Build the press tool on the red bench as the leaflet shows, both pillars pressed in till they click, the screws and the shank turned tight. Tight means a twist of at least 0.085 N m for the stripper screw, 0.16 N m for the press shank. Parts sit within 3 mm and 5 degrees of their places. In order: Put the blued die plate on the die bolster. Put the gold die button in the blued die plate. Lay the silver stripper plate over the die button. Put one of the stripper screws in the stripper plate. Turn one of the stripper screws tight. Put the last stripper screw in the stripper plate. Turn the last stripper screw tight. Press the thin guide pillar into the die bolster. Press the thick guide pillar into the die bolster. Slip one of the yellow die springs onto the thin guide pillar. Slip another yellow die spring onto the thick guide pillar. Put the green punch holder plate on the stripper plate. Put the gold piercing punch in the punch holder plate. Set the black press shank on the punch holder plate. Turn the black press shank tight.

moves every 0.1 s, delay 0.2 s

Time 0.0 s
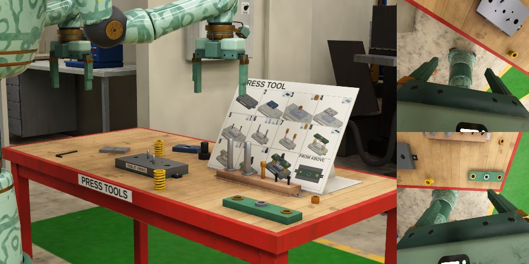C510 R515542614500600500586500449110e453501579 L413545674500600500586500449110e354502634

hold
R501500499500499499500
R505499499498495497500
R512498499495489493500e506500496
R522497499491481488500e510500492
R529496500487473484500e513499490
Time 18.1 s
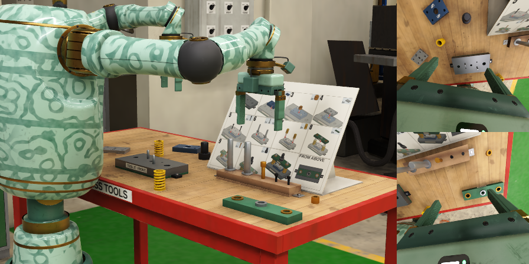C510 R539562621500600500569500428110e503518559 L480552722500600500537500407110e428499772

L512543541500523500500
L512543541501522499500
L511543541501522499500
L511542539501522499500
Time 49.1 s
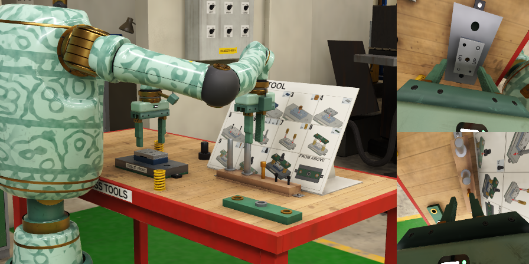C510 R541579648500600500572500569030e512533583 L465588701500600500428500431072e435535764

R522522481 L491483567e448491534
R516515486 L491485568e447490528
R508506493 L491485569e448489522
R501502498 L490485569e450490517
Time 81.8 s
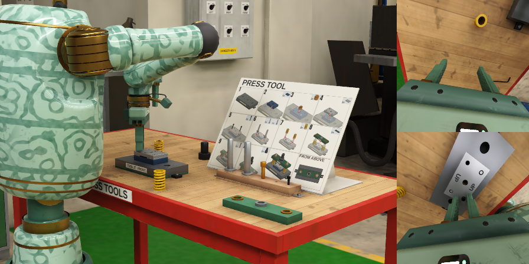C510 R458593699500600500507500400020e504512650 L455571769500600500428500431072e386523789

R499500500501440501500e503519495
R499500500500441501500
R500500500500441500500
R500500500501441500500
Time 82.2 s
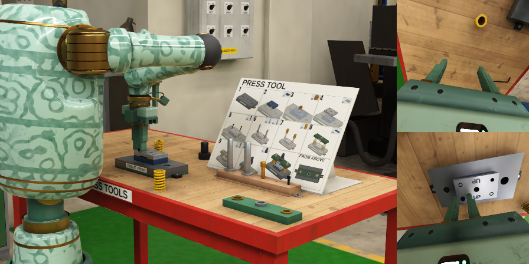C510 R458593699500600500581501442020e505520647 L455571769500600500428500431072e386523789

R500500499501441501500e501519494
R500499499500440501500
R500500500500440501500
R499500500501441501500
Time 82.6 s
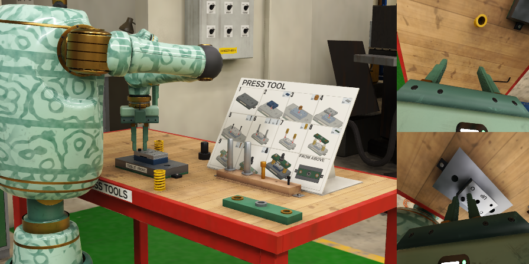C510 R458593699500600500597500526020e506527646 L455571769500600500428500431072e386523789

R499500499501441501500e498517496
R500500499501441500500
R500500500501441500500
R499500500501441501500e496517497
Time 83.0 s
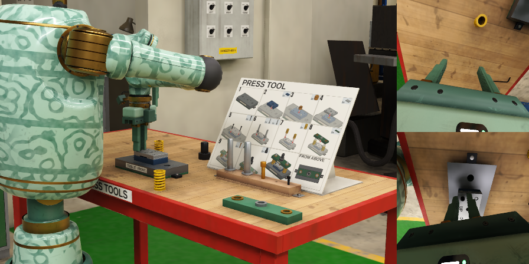C510 R458593699499600500540501592020e505533644 L455571769500600500428500431072e386523789

R499500500501441501500
R500500499501441500500
R500500499501440500500e495517497
R500500500501441501500
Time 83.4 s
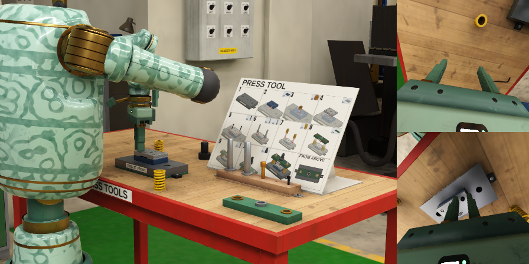C510 R458593699499600500454500589020e504540643 L455571769500600500428500431072e386523789

R500500500500441501500
R500499500501441500500e493516498
R499499500501441501500
R499500499501441501500
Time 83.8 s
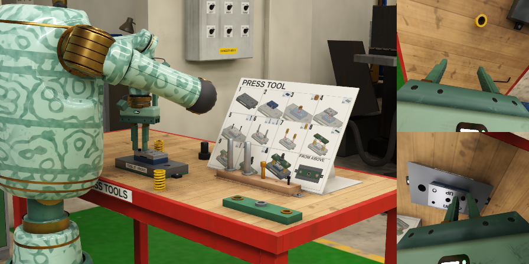C510 R458593699500600499402500519020e501547642 L455571769500600500428500431072e386523789

R500500500501441500500e491518498
R500500500501444500500
R500500500500465500500
hold
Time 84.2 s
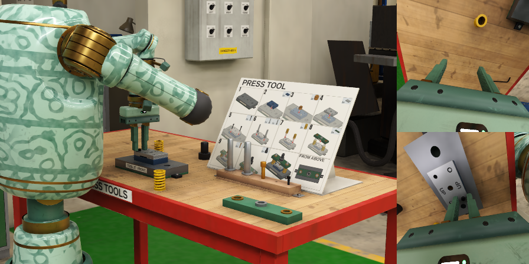C510 R458593699500600500424500435020e498554640 L455571769500600500428500431072e386523789

R500500500500499500500
hold
R499500499500500500480
hold
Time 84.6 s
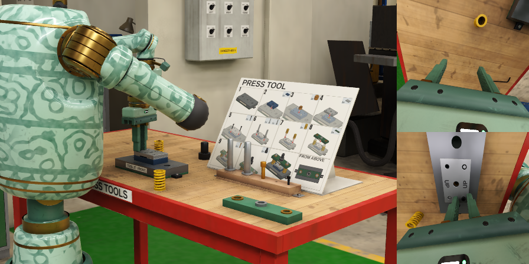C510 R458593699500600500447500415020e496557640 L455571769500600500428500431072e386523789

R500499500
hold
R500499500500505500500
R500499500500525500500e503494500
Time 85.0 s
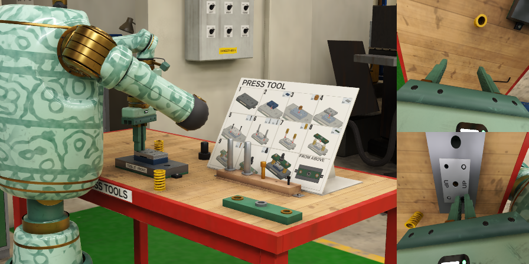C510 R458593699500600500447500415009e497557640 L455571769500600500428500431072e386523789

R500499500500547499500
R500499500499557499500e509484503
R500499500499559499500
R500499500499560499500e508483503
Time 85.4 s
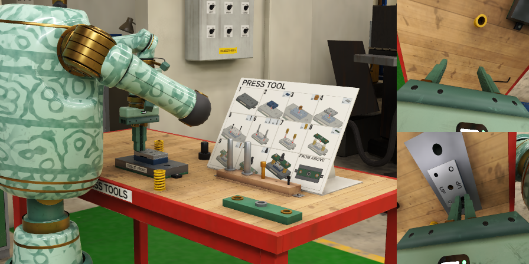C510 R458593699500600500414500449009e498554640 L455571769500600500428500431072e386523789

R500499500499560499500
R500499500499559499500
R500499500499559499500e505484503
R500499500499559499500
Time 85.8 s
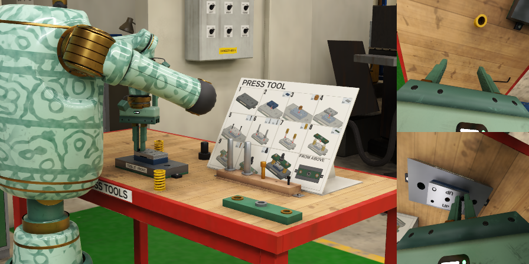C510 R458593699500600500406500535009e501547642 L455571769500600500428500431072e386523789

R500499500499559499500
R500499500499560498500e504484504
R499499500499559498500
R499499500499559499500
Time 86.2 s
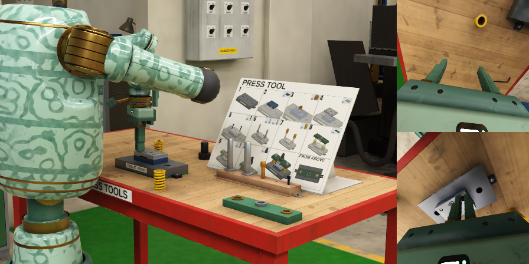C510 R458594699499600500469500595009e504540643 L455571769500600500428500431072e386523789

R499499500500559499500e502485503
R499499501499559499500
R499499501499559499500
R499499501500560499500e501485504
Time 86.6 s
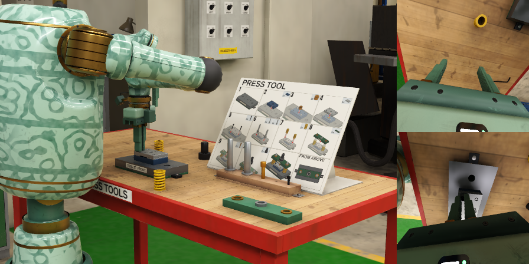C510 R458594699500600500554500584009e505533644 L455571769500600500428500431072e386523789

R500499501500559499500
R500499501500559500500
R500499501500560499500e500485503
R500499501500559499500
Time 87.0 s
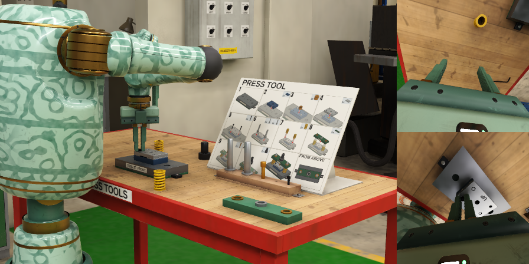C510 R458594699500600500599500510009e505526646 L455571769500600500428500431072e386523789

R500499501500559499500
R500499501500559499500
R500499501499559499500e497484505
R500498501499559499500
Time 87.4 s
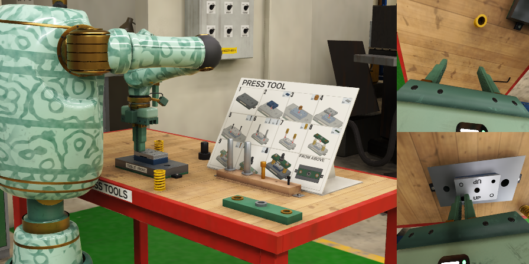C510 R457594699500600500570500429009e505519648 L455571769500600500428500431072e386523789

R500498501500555499500
R500498501500535499500e498491502
R500498501500513499500
hold
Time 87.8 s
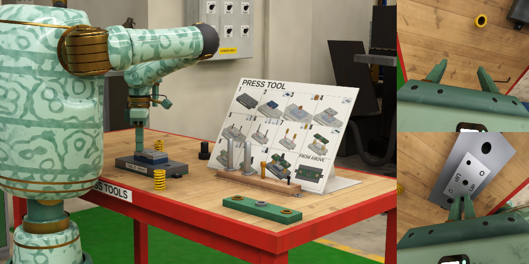C510 R457594699500600500496500400009e503512650 L455571769500600500428500431072e386523789

hold
R500498501501499500512
hold
hold
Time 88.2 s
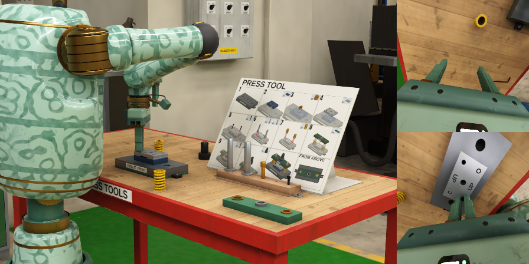C510 R457594699500600500491500400009e503511650 L455571769500600500428500431072e386523789

hold
R500500499500496500500
R500500499500475500500
R500500500500453500500
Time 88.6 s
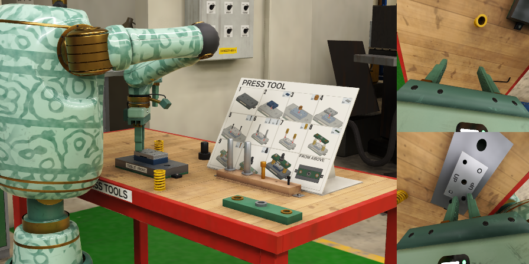C510 R457593699500600500492500400021e503511650 L455571769500600500428500431072e386523789

R500500500500444501500
R500500499500442501500
R499500499501441501500e503519495
R499500499501441501500
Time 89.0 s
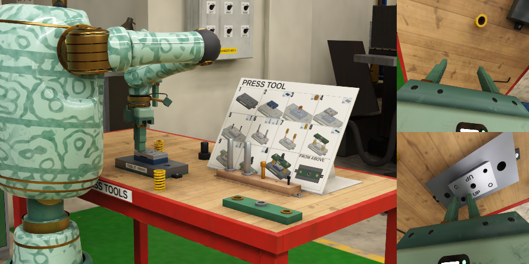C510 R458593699500600500556500417021e504515649 L455571769500600500428500431072e386523789

R500500500501442501500
R500500500501442500500
R499500500500442500500e500517497
R499499500500442501500
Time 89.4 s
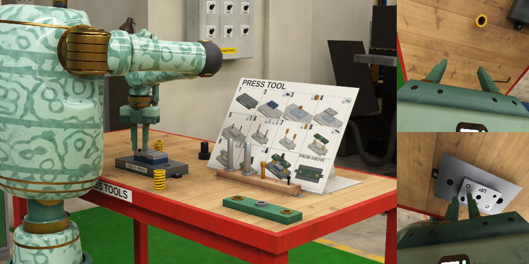C510 R458593699499600501600501491021e506523646 L455571769500600500428500431072e386523789

R500500499500441501500
R500500499501442500500
R500500500501442500500e498517496
R500500500501442501500
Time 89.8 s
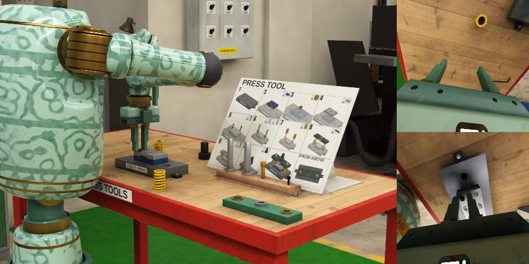C510 R458593699499600500570501571021e505530645 L455571769500600500428500431072e386523789

R500500500501442501500
R499500499501442501500
R499500499501442500500e496516498
R499500500501442500500
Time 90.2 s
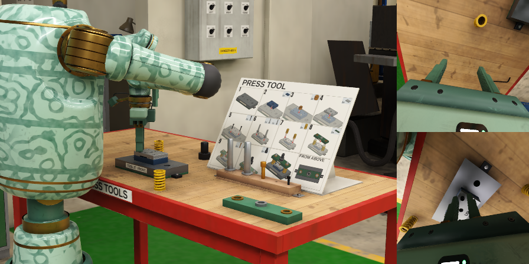C510 R458593699499600500490500600021e505537643 L455571769500600500428500431072e386523789

R500499500501441501500
R500499500500441501500e494516497
R500500500501442500500
R499500500501442500500
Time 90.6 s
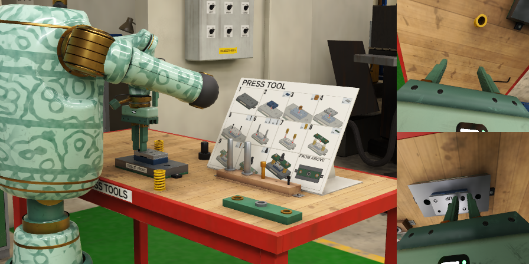C510 R458593699500600500417500556021e503543642 L455571769500600500428500431072e386523789

R500500499501442500500e493517498
R500500500501442501500
R500500500500442501500
R500500500500446500500e491515498
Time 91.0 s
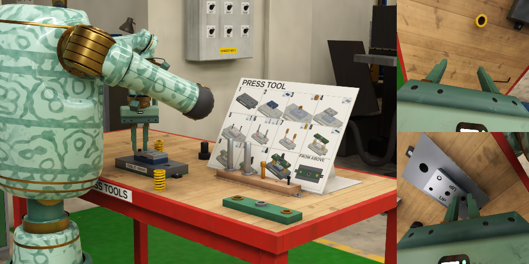C510 R458593699500600500404500472021e500550641 L455571769500600500428500431072e386523789

R499500500501466500500
R499500499500488500500
R500500499500498500500
hold
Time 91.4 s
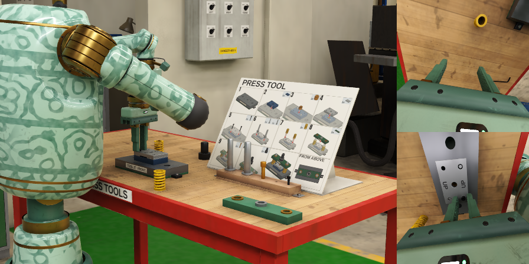C510 R458594699500600500439500421021e497556640 L455571769500600500428500431072e386523789

hold
R500499500500501500480
hold
hold
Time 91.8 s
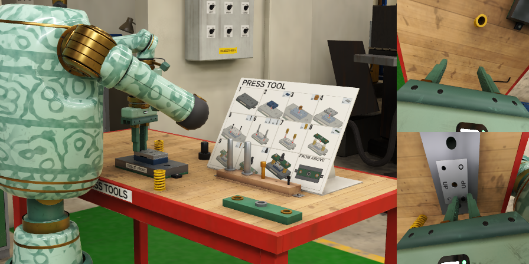C510 R458594699500600500440500420021e497556640 L455571769500600500428500431072e386523789

hold
R500499500500504500500
R500499500500524499500
R500500500500545499500
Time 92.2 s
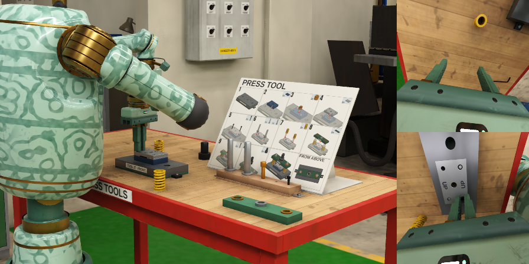C510 R458594699500600500439500421009e497556640 L455571769500600500428500431072e386523789

R500500500499555499500e508485503
R500500500499556499500
R500500500499556499500e507485503
R500500500500557499500
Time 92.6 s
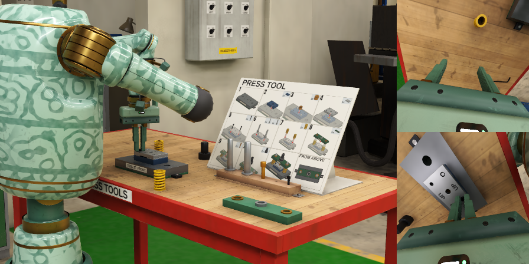C510 R458594699500600500403500476009e499551641 L455571769500600500428500431072e386523789

R500500500499557499500e505485503
R500500500499557499500
R500500500499557499500
R500499500499557499500e504486503
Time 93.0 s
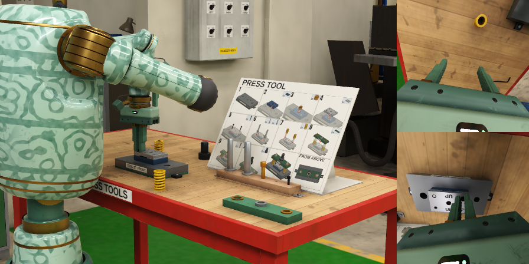C510 R458594699499600500418500557009e502545642 L455571769500600500428500431072e386523789

R500499500499557499500
R500499500499557499500
R500499500499556499500e502485504
R500499500499556499500
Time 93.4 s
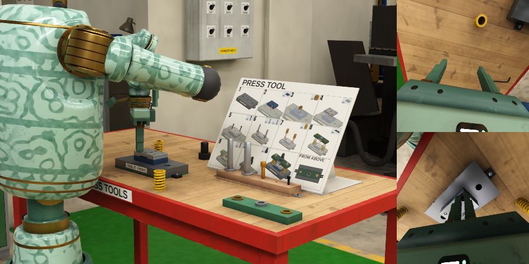C510 R458594699499600500490500599009e504538643 L455571769500600500428500431072e386523789

R500499500499557499500
R500499500499557499500e501486504
R500499501499557499500
R500499501500558499500
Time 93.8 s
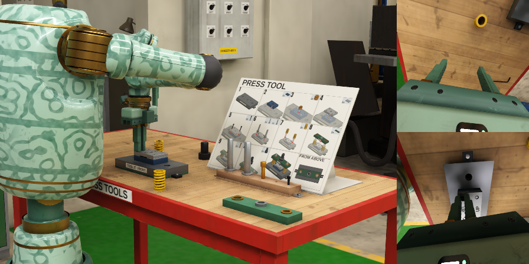C510 R458594699500600500568500573009e505531644 L455571769500600500428500431072e386523789

R500499500500557499500e500486503
R500499500500557499500
R500499500499557499500
R500499500499557499500
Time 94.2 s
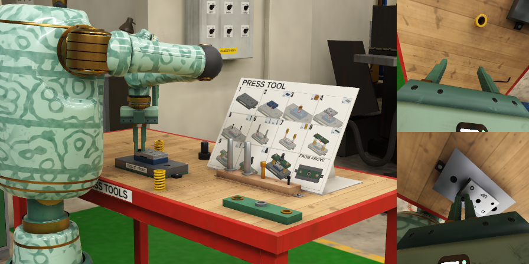C510 R458594699500600500600500497009e505525646 L455571769500600500428500431072e386523789

R500499499500557499500e499486503
R499499499500553499500
R499499500500534500500
hold
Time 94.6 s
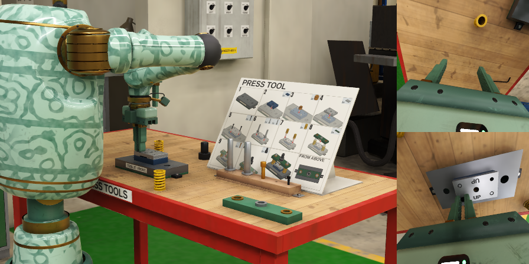C510 R458594699500600500564500423009e505518648 L455571769500600500428500431072e386523789

hold
hold
R499499500500511500500
R499499500500520500500
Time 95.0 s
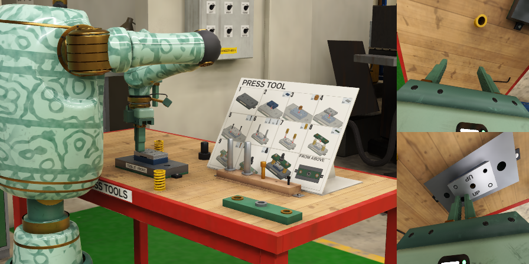C510 R458594699500600500547500412009e504516649 L455571769500600500428500431072e386523789

R500499500500515500500
hold
hold
R499499501500510499500
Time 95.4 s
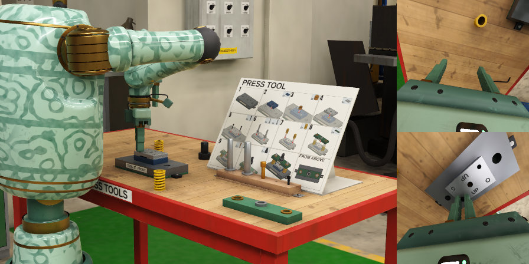C510 R458594699500600500529500404009e504514649 L455571769500600500428500431072e386523789

R499499501500519499500
R499499501501515500500
hold
hold
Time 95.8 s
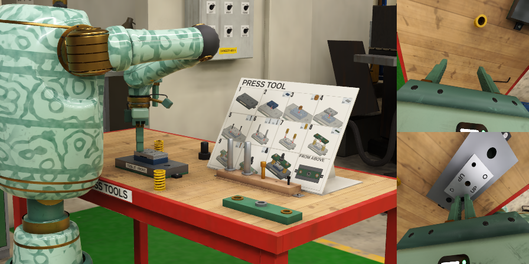C510 R458594699500600500513500401009e503513650 L455571769500600500428500431072e386523789

R499499501500511500500e500500500
R499499501500520500500
R500499501500515500500
R500499501
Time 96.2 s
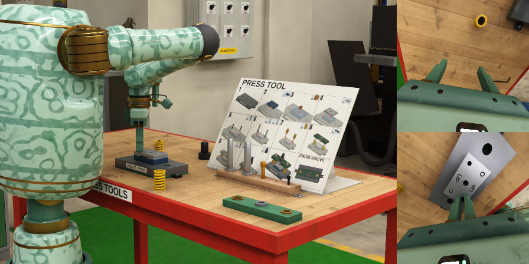C510 R458594699500600500500500400009e503512650 L455571769500600500428500431072e386523789

hold
hold
R500499501501500500512
hold
hold
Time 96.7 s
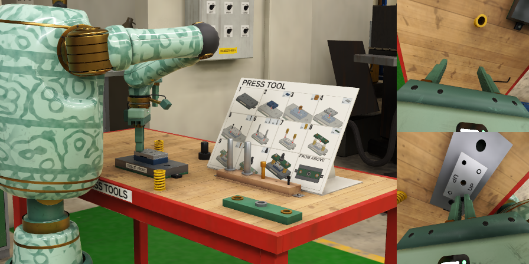C510 R458594699500600500491500400008e503511650 L455571769500600500428500431072e386523789

hold
R500500499500487500500
R500500499500465500500
R500500500500450500500
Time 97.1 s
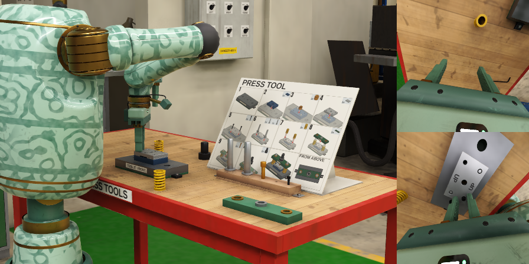C510 R458593699500600500491500400020e503511650 L455571769500600500428500431072e386523789

R499499500500444501500e503518496
R499499499501443501500
R500500499501444501500
R500500500501444500500
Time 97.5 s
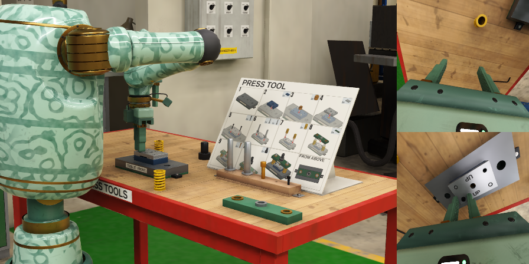C510 R458593699500600500554500416020e504517649 L455571769500600500428500431072e386523789

R499500500500444500500
R499500500500444501500e500516497
R500500499500444501500
R500500499501444501500
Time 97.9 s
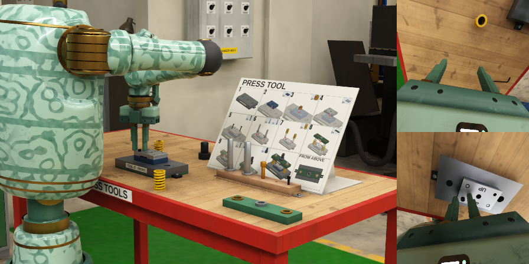C510 R458593699500600500599500485020e505523647 L455571769500600500428500431072e386523789

R500500500501444500500e499517496
R500500500501444500500
R499500500501444501500
R499500499501444501500
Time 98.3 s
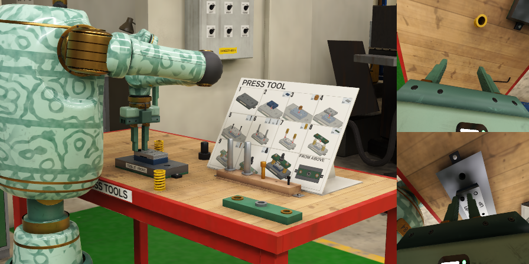C510 R458594699500600500577500564020e505530645 L455571769500600500428500431072e386523789

R500500499501444500500e497516497
R500499500501444500500
R500500500500444500500
R500500500500457500500
